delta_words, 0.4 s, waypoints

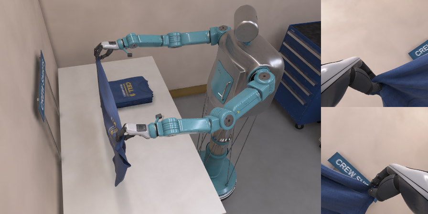R -327 892 1310, -65 74 -18, -71 -67 -21, 0, tips 16 38 124, 22 53 126, 3 52 124. L -139 892 721, -68 73 2, 71 67 21, 0, tips 14 -34 125, 17 -49 125, 4 -49 126. Base. Camera 2258, 3 70 72, 100 -4 0

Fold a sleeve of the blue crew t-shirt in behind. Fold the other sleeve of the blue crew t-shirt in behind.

R down 37 tipright 1t503530486i497480490m501493496 L down 37 tipaway 1 tipright 1 open 1t503478492i502512495m501506497
